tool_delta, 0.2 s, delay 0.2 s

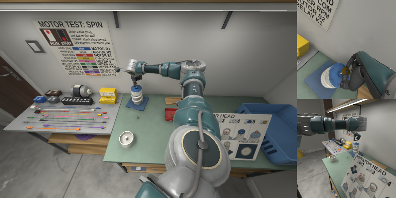R -103 474 638, 0 100 0, 3 0 100, 15, tips 17 23 107, 18 62 109, 7 45 63, -10 42 56, -22 42 51. Base. Head -55 45. Camera 693, 0 71 70, 100 0 0

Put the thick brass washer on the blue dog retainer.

R498503514499500500485t498503498i501493497m500500501r500501500l500500500 B500500500
